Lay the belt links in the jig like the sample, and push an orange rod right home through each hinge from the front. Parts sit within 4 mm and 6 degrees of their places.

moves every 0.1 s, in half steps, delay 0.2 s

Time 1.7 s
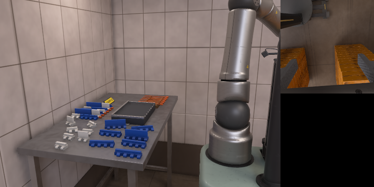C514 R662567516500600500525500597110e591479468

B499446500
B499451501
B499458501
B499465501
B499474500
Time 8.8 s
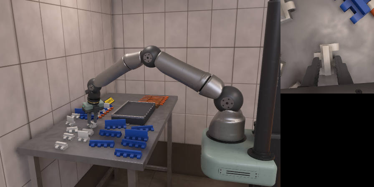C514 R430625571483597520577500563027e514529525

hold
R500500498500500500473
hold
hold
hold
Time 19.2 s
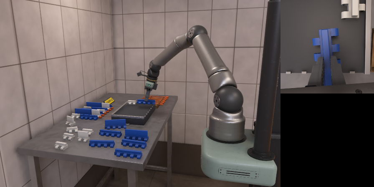C514 R509608625474596505522501598011e573507558

R487510540500506500500
R490506519
hold
hold
hold
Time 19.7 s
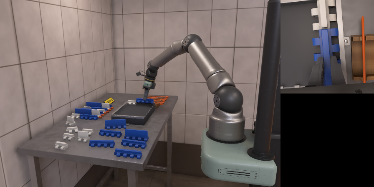C514 R507610638475597506527501596011e569517566

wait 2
R498504500502500500500
R496508501
R496512501
R498516500
R500518500
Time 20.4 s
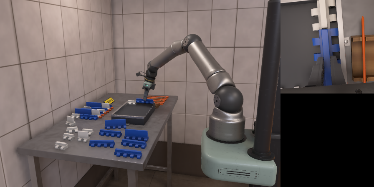C514 R506611637475597507527500596011e569517566

R500518500
R500512500
hold
hold
R502506500499498494500
R502500500498498490500
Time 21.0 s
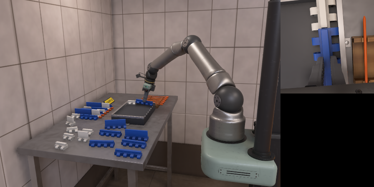C514 R506613638474596508527500596011e569518566

R501494498497500488500
R500488498497500486500
R500484500497500488500
R500486500498500492500
R500496500499500496500
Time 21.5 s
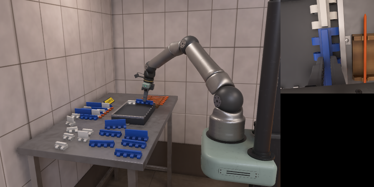C514 R506612637482598506527499596011e565519566

R498506500500500498500
R500512500
R500516500
R500518500
R500516500
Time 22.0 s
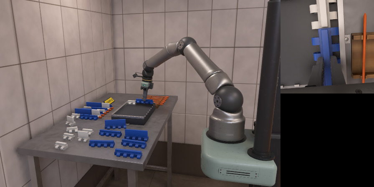C514 R506612637486599505527499596011e563521566

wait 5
R500502500
hold
hold
R500502500500500500517
hold
hold
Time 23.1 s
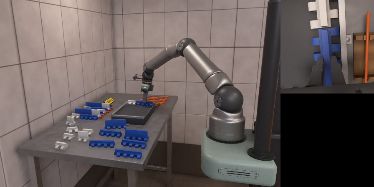C514 R506615637487599505527499596011e562522567

hold
R500490498
R496476493
R485466471500496502500
R470466439501490504500
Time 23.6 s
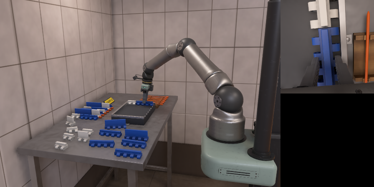C514 R506615637487599505527499596028e562521566

R461478419501488504500
R457492409501488504500
R454504408501488504500e496466466
R454506406499488504500
R454506408499488504500
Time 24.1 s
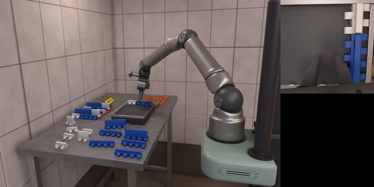C514 R498608620483598504519499598028e562510557

R454508406499486504500
R454508406499486504500
R454508406499488504500
R454506408501488504500
R455508410501488504500
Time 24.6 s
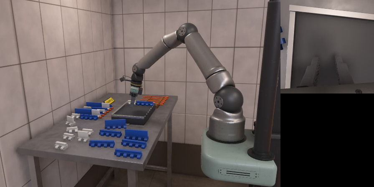C514 R485610594479598502506499600028e559503548

R455508414499488502500
R454510418499488502500
R456512434499490504500
R461512458
R475510479
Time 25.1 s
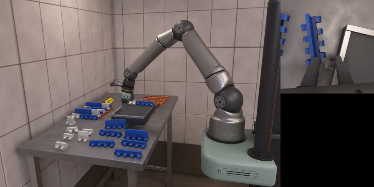C514 R472613569475597499495499600028e552501540

R490506492500498500500
hold
hold
hold
R496514501
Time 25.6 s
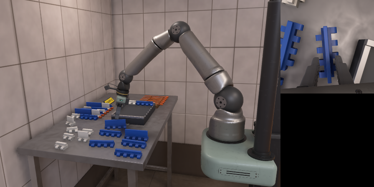C514 R467615563474597498492500600028e548502539

R492528502
R492532500498502500500
R494528499
R496516501500500500500
R498508500
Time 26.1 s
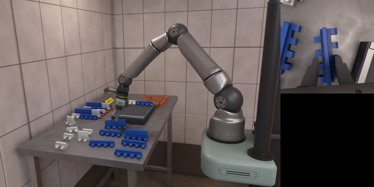C514 R465619563474597498492500600028e546505541

hold
hold
R500500500500500500472
hold
hold
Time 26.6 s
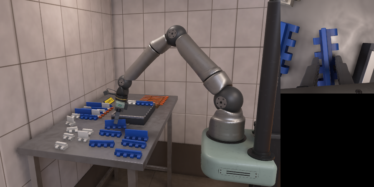C514 R465622563474597498492500600028e545506542

hold
R500496500
R500480500
R500460502
R504432507
R506414519500502500500
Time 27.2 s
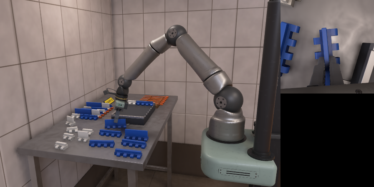C514 R465620563474597498492500600007e545506541

R517420545500508500500
R526442570500512500500
R531470589500512500500
R534494595500514500500e521516538
R535508599500514500500
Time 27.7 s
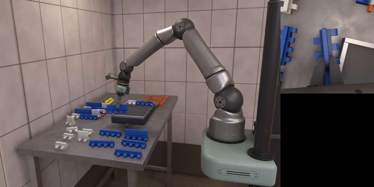C514 R468601573474597499498500600007e554499539

R535508599500514500500
R535510599500514500500
R537510598500514500500
R537510598500516502500
R535510597500516502500
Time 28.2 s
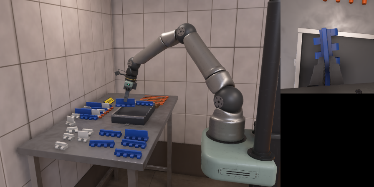C514 R478602600475597502511501599007e558505550

R534510593502514500500
R532512585502512500500
R523514564500510500500
R514516542500506500500
R507510521
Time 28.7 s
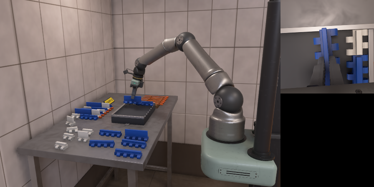C514 R488605627475597506524500597007e559516561

hold
hold
hold
hold
R500502498
R500508498502500500500
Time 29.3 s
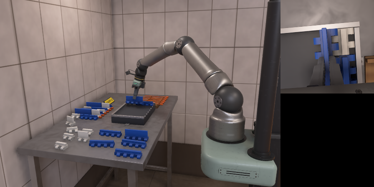C514 R490607632475597507527500596007e559519563

R500514498
R500516500
R500516502
R498514500
R498508500
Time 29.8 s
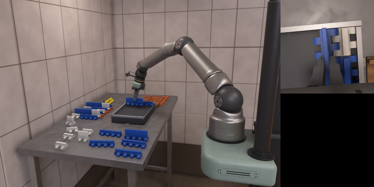C514 R490610632475597508527499596007e559520564

R500502500
hold
hold
R500500500500500500521
hold
hold
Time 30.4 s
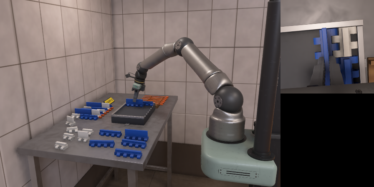C514 R490612632475597507527500596007e559521564

hold
R500498500
R500482500
R498462500
R493434496500502500500
R483418488500504502500
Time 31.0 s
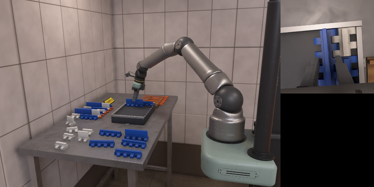C514 R490609632475597507527500596028e559520564

R459428473501504504500
R435452458501506506500
R418484449502510508500
R416508446504510509500
R416522446504510509500
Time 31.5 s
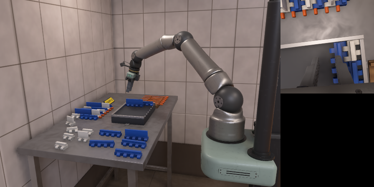C514 R478592625472596510532500595028e556513557

R416524446504510509500
R418524445502510510500
R416524446502510510500
R418522447504510509500
R416522446506510509500
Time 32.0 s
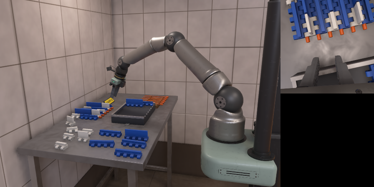C514 R455598610465592516541500591028e545514550

R416524446506510509500
R416524446504510509500
R418524447504510509500
R418522447506510509500
R418522445506510509500
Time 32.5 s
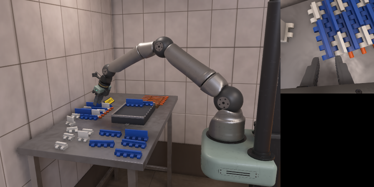C514 R431605594459588523550500587028e530519540

R418524447506510509500
R423524450504510507500
R430524453504508507500
R447522465505506505500
R466520477503504503500
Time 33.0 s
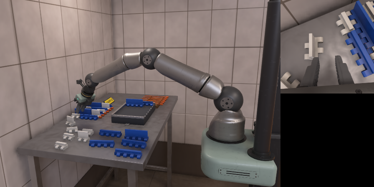C514 R409611580455584531558500582028e514531527

R483512490
hold
hold
R493512506
R486524511500500502500
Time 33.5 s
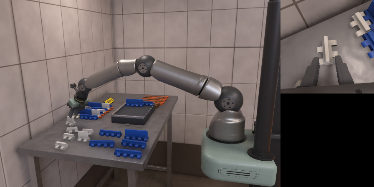C514 R402615576454582534560500580028e508539522

R484530512
R488522509
R493514506
R497506505
hold
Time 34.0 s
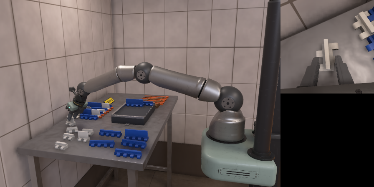C514 R399620578454582534560500580028e506547524

hold
R500500500502498500472
hold
R500500500500500500500
hold
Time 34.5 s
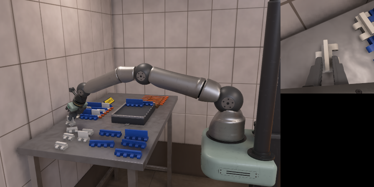C514 R399621578454582534559500581007e506548524

R500496500
R504482501
R511464504
R531448511500498500500
R554440522500494500500
R577446530500492500500
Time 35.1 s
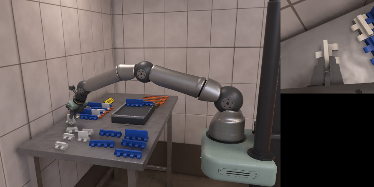C514 R400617579454582534559500580007e507544524

R588462533500492500500e565410532
R590474535498492499500e568424538
R592478536498492499500e570436537
R590480535500492500500e572442535
R592478536500492500500e574450534
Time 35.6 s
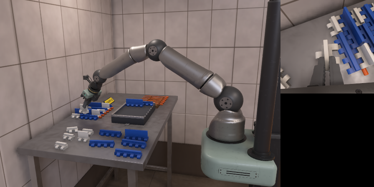C514 R421605587451582531554500584007e523520531

R592478536500492500500e578456535
R592480536500492500500
R592478536500492498500
R592478536500492498500
R591478537500492500500
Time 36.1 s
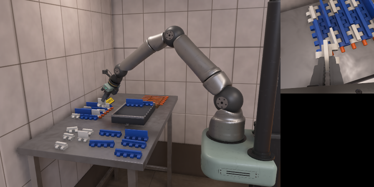C514 R446599597449581528547500588007e544506540

R591480537498492500500
R592480536498492500500
R592480536500492500500
R592478536500492500500
R591478537500492500500
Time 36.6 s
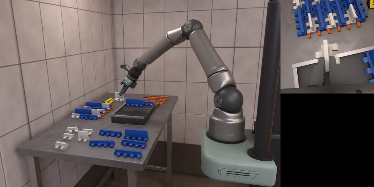C514 R472593607447582523540500592007e568500548

R593478538500492500500
R592480536500492500500
R591490537498492500500
R584502536498492500500
R567526532500492500500
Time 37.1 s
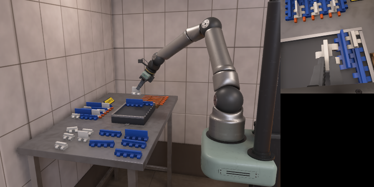C514 R498587617446582519533499594007e590498551

R547552526500494500500
R524568517
R506570509
R497560503
R494544501
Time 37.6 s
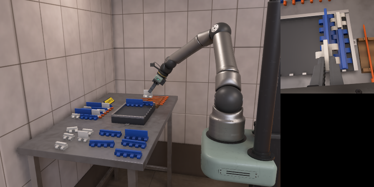C514 R515596625444582515527501596007e602505558

R498522500
hold
hold
hold
R498504500502500500500
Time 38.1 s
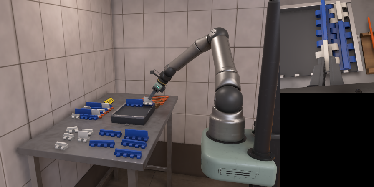C514 R514606625445582516527500596007e601510563

R498506500
R498512500
R499516502
R499518502
R500516500
hold
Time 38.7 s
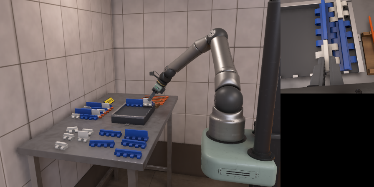C514 R513609626445582516527499596007e600511564

R500502500
hold
hold
R500500500500500500521
hold
hold
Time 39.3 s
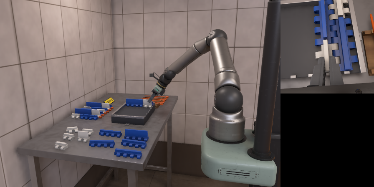C514 R513611626445582516527500596007e600512565

hold
R500490500
R500472500
R497446497
R491422490500500498500
